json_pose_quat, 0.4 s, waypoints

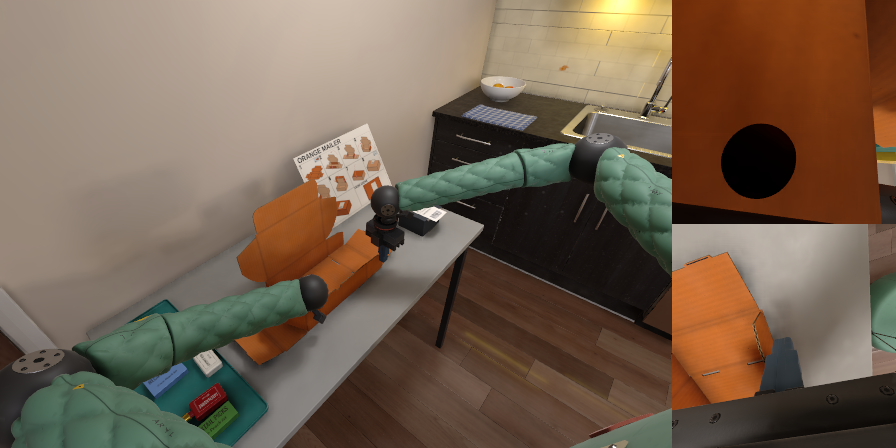R 791 -101 83, 0 0 -100, -94 -33 0, 0. L 806 236 39, 66 27 -70, -38 92 0, 2. Base. Camera 130 330 816, 73 -31 -61, -41 -91 -4
{"right": {"position": [0.791, -0.101, 0.083], "rotation": [0.001, 0.815, -0.580, 0.001], "gripper": 0.000}, "left": {"position": [0.806, 0.236, 0.039], "rotation": [0.377, -0.179, 0.906, 0.074], "gripper": 0.002}, "base": [0.000, 0.000, 0.000]}

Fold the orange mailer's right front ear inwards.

{"right": {"position": [0.844, -0.051, 0.060], "rotation": [0.002, 0.822, -0.569, -0.001]}, "left": {"position": [0.806, 0.235, 0.033], "rotation": [0.368, -0.178, 0.910, 0.071], "gripper": 0.000}}
